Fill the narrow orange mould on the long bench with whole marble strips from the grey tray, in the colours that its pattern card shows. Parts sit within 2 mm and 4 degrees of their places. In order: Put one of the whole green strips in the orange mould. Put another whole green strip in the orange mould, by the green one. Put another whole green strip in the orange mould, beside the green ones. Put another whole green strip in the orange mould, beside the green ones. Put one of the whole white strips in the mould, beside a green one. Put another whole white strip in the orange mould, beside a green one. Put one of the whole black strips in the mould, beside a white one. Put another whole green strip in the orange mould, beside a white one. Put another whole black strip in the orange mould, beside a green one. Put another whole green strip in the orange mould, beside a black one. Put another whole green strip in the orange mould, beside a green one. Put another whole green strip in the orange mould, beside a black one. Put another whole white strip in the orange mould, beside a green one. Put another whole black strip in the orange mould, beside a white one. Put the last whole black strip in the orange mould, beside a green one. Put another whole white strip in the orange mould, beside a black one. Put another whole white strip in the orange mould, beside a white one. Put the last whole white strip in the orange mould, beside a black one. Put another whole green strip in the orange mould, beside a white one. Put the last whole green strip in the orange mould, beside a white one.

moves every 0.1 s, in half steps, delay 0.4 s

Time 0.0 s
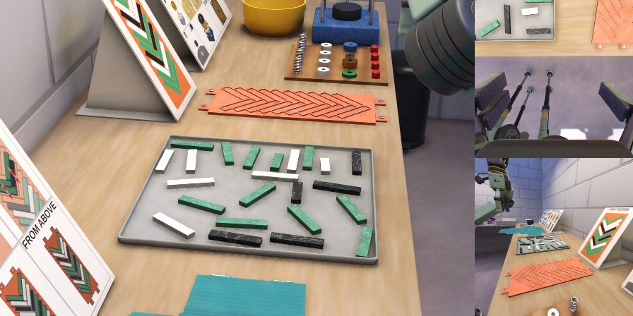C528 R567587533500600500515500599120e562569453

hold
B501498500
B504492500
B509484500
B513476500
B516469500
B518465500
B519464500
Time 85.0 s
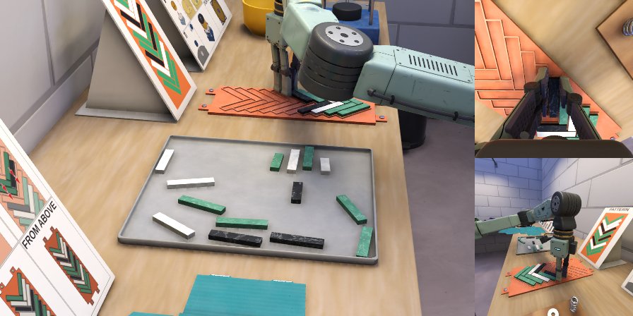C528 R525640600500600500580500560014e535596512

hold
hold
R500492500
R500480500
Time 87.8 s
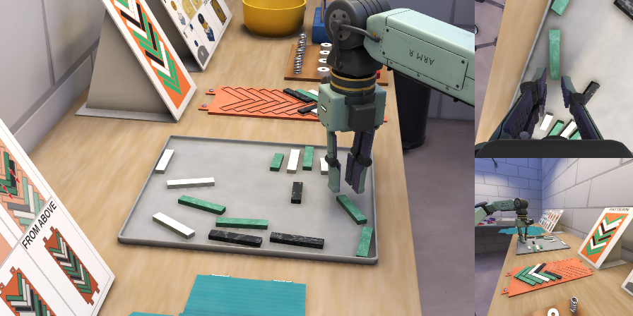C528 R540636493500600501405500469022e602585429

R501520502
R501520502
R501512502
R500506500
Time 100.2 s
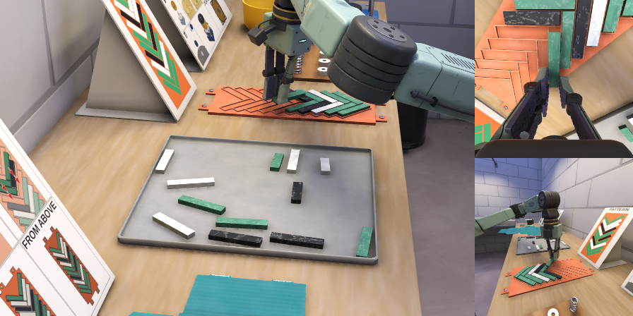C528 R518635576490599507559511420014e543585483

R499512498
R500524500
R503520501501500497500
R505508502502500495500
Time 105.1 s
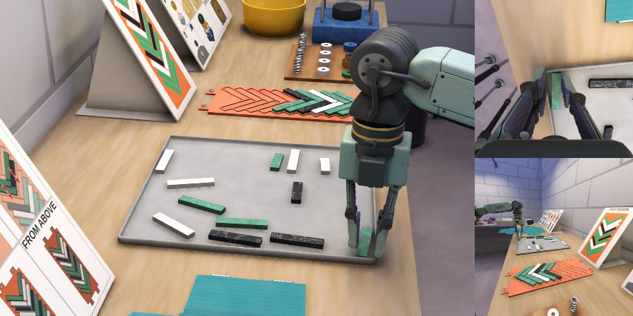C528 R543637456501600500403500525022e625593423

R498512507
R496504512
R495502517
R493502517
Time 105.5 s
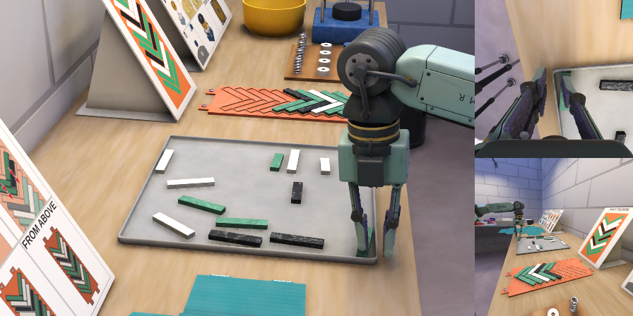C528 R546638456511599496404512526022e621590424

R493502517
R493502515
R495502515
R495502515
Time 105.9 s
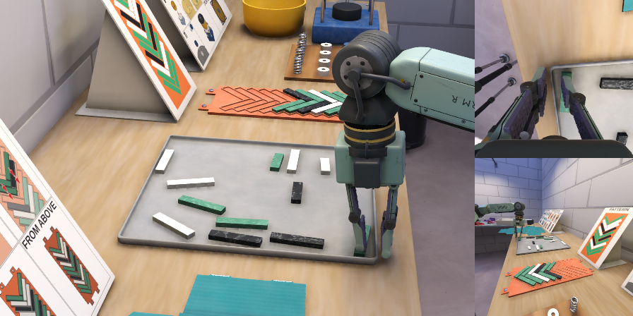C528 R545639458512599496404512526021e620590424

R497496510
R497490503503500501500
R484488497505500513500
R473492495506500523500
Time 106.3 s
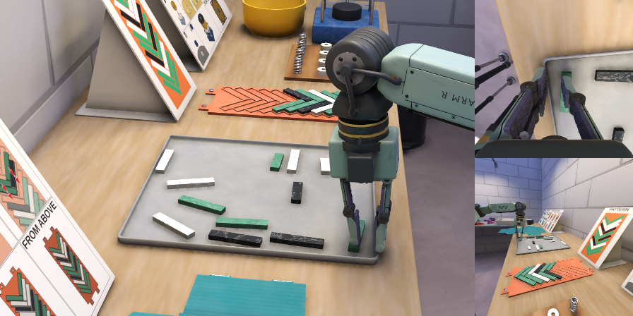C528 R544639462512599496404512526021e617589425

R480496497504500518500
R493500498
hold
R500500500
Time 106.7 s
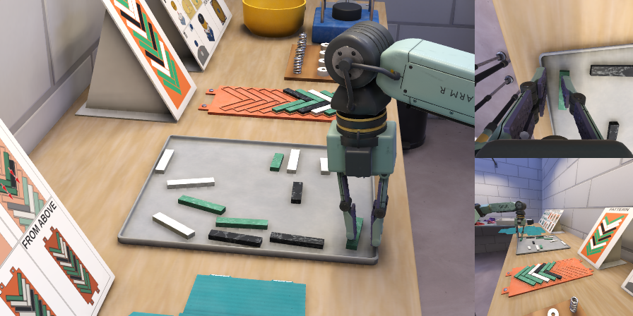C528 R542637463508600498404508526022e617590425

R500500500
R500510500
R500518500
R500518500
R500512500
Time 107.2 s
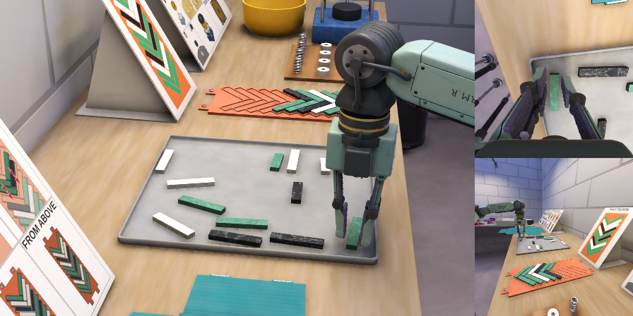C528 R539637462500600500403500526022e619592424

R500506500
hold
hold
R500500500500500500479
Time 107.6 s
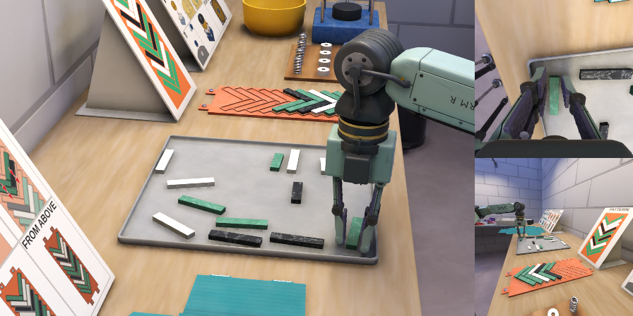C528 R539640462500600500403500526022e619593424

hold
hold
hold
hold
hold
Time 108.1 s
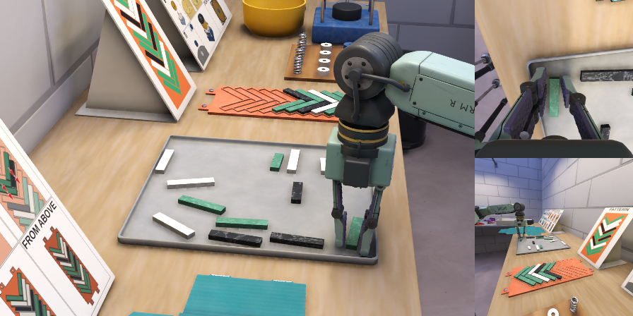C528 R539641462500600500403500526022e619594423

hold
hold
R500482500
R499466504500502500500
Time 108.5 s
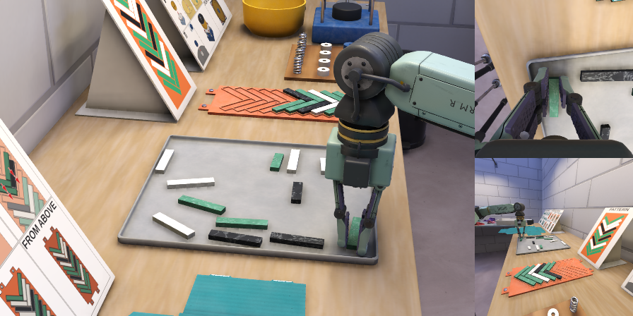C528 R539641462500600500403500526015e619594423

R496472525500512500500
R492484549500524500500
R488490581499538498500
R485490607499548496500
R481490621497556497500e404478528
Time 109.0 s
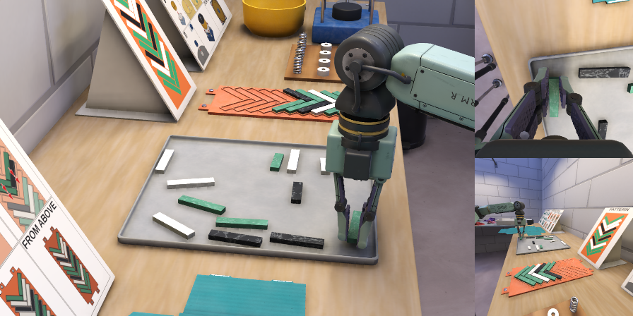C528 R539637463500600500404500527014e619592424

R481490626499558498500e398480536
R482492627499558498500e391484547
R481494626498558501500e394486554
R481496627498558501500
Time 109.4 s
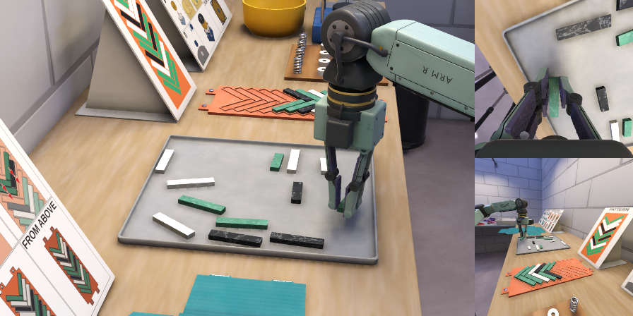C528 R537634479501600498414502551014e606589426

R481496626498558501500
R481496627498560501500
R480498630498560501500
R481500626498558501500
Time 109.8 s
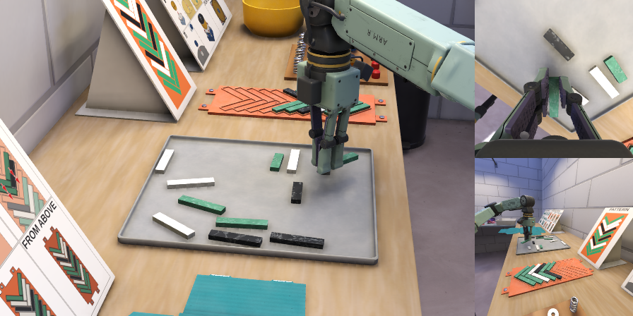C528 R532632507501600495445505584014e582585437

R481502626498558501500
R480504628499558503500
R479504626499558503500
R479506626499558504500
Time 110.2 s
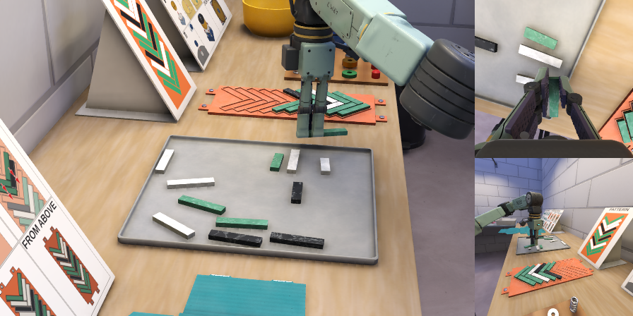C528 R528631536499600492487507599014e560583456

R479508626499558504500
R479508626501558504500
R479508622501558504500
R482510598499546504500
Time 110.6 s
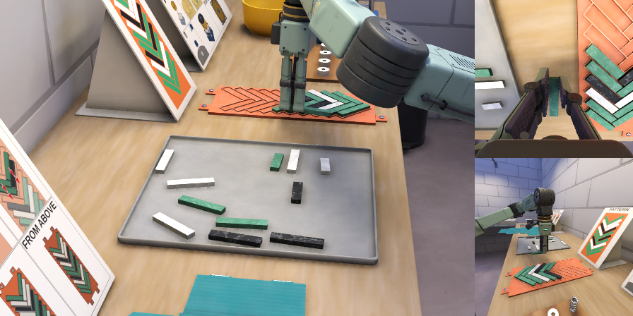C528 R524632564495600491532510594014e545584481

R486510573501534504500
R492510537
R494510508501504502500
hold
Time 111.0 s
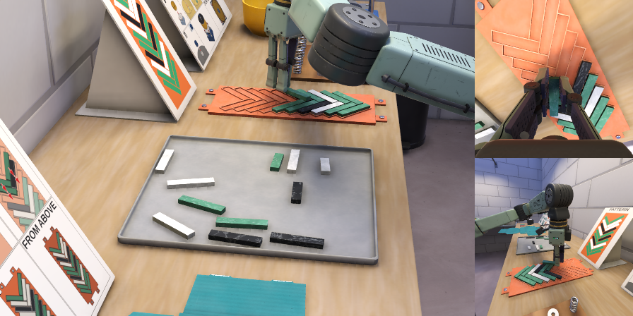C528 R520633591490599494569511572014e538587507

hold
hold
R500512500
R499524498
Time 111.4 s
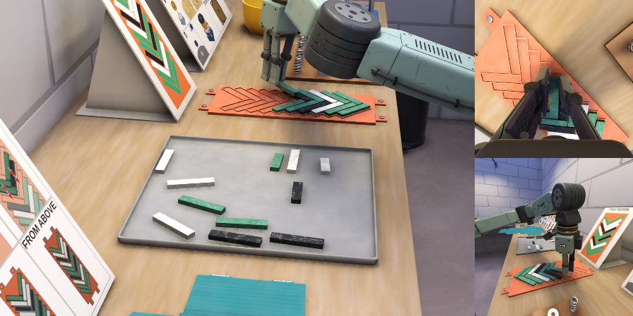C528 R518636602488599495579512560014e538589516

R501520496499500498500
R505508496499500496500
R504504499500500494500
R503504503501500491500
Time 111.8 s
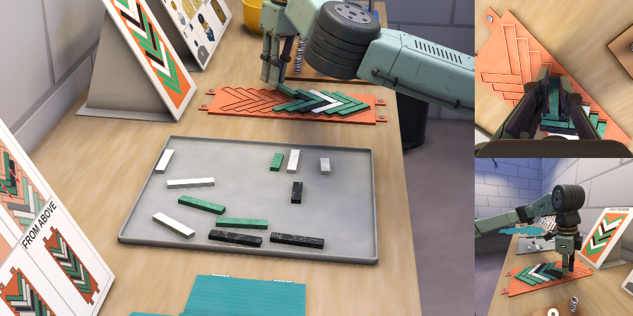C528 R518637601488599496579512560014e538589516

R501506502506500487500
R496506499512500485500
R493502498509500488500
hold
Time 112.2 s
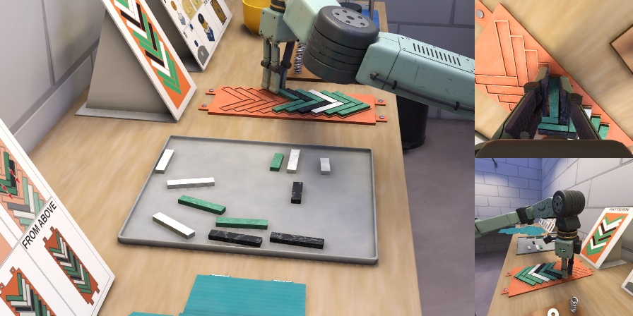C528 R519639601490599495579511560015e537591515

hold
hold
R499502498500500500510
R499502498500500500507
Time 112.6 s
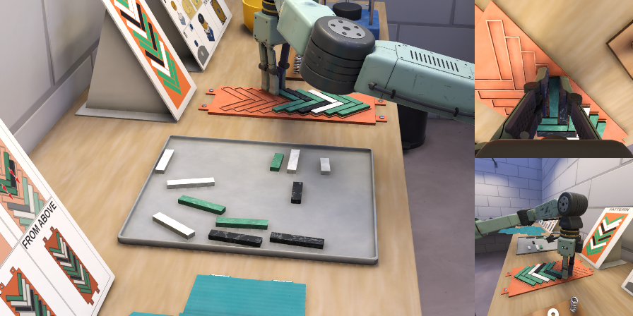C528 R518640601500600500580500560014e536594514

hold
hold
R501494502
R500482500
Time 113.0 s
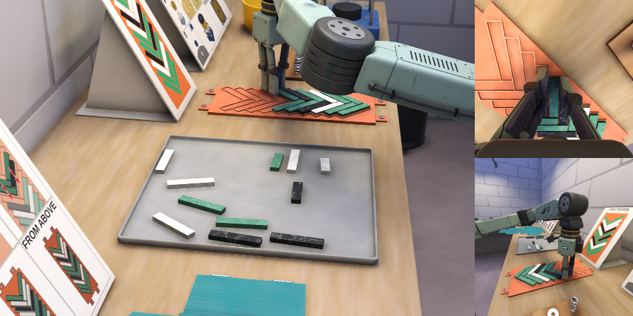C528 R518640601500600500580500560017e536595514

R501474491500490500500
R501476474500474500500
R504480452500454500500
R506480432500434500500e512472432
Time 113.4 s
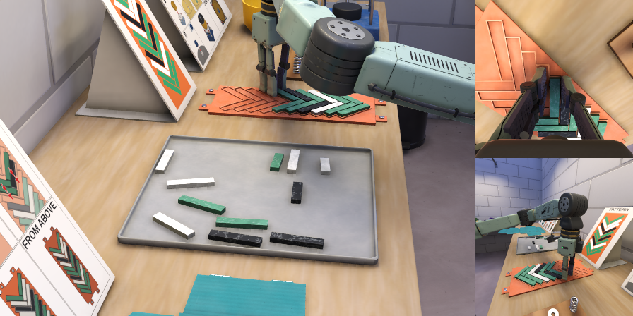C528 R518640601500600500580500560022e536594514

R507482419500420500500
R507486413499414498500
R507490413499412498500
R508492408499410498500
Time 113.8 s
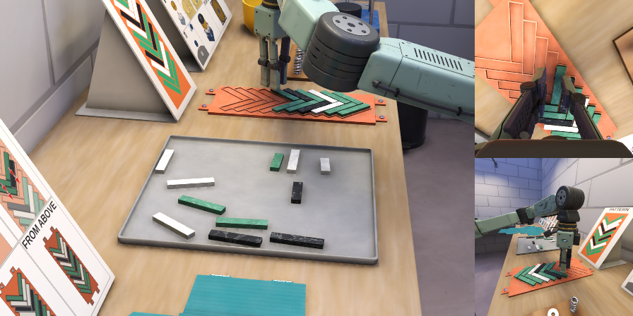C528 R519635595500600500567500574022e537591508

R510494407499410498500
R508500410499410498500e537486419
R508504408499410498500e536502422
R508508408499412498500e543500423
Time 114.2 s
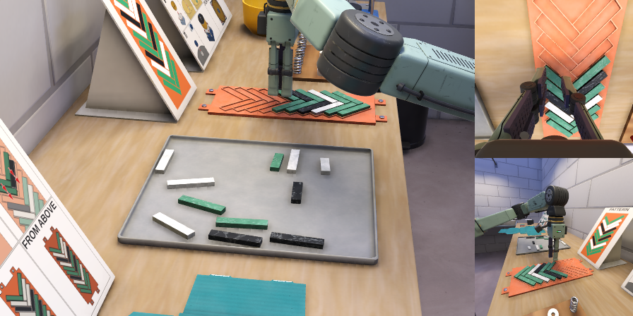C528 R520632577500600501510500600022e542585490

R507510411499412498500e546502426
R508512408499410498500e544516427
R507516419499420498500e543516436
R506516439497438499500e539502454
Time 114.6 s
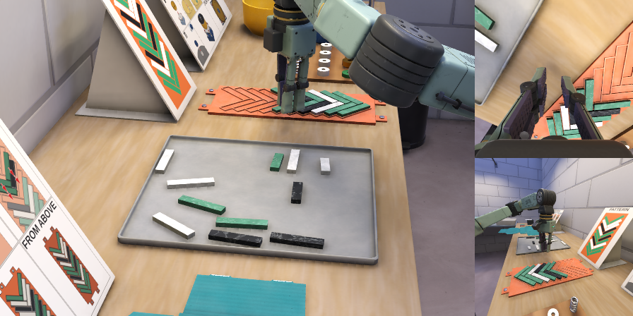C528 R522631556500600501444499583022e550582471

R504516463497462499500
R501514485500484500500
R499508496500496500500
hold
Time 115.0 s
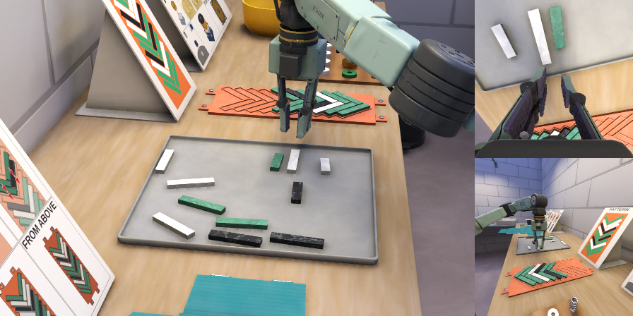C528 R524634537500600501405500532022e561584455

hold
R500510500500502500500
R501520497
R501520497
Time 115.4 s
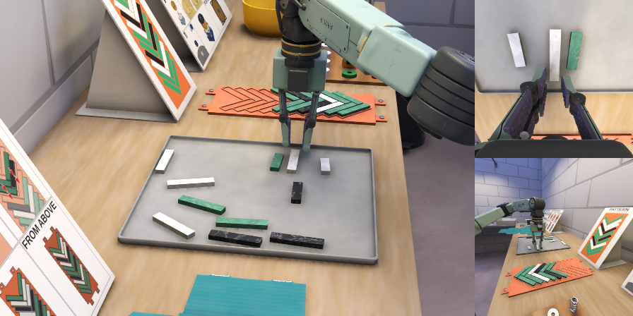C528 R524637532500600501401500515022e564584451

R499512498
hold
hold
R500500500500502500479
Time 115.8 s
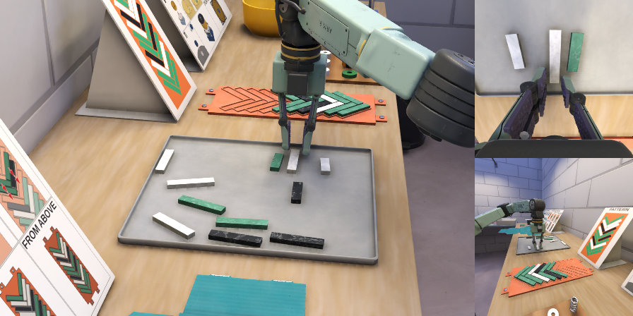C528 R524639532500600500401500516022e564585451

hold
hold
hold
hold
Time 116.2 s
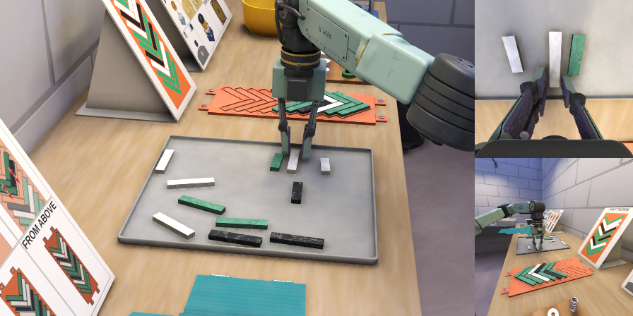C528 R524641532500600500401500516022e564586450

hold
hold
hold
R501482502
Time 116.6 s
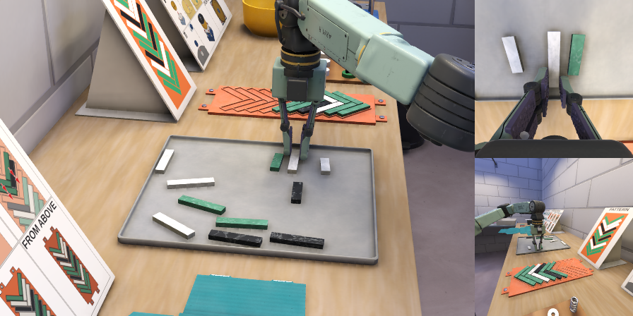C528 R524641532500600500401500516015e564586450

R499466503500496500500
R498470511499482498500
R493482524499464498500
R488486538499442498500e472496533
R486486551501426497500e465504538
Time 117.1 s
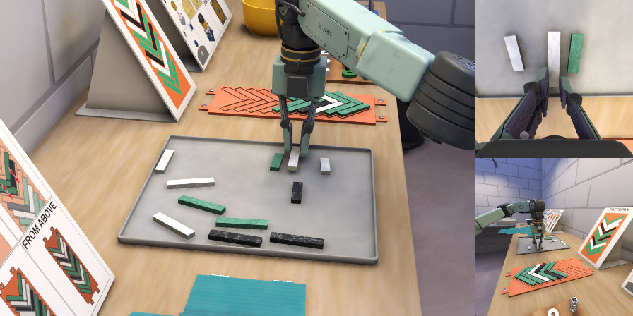C528 R524638532500600501401500516014e564586450

R487490558503416497500e462508541
R485490560503410497500e468500541
R485492558506410498500e471506538
R485496558506410498500e474504539
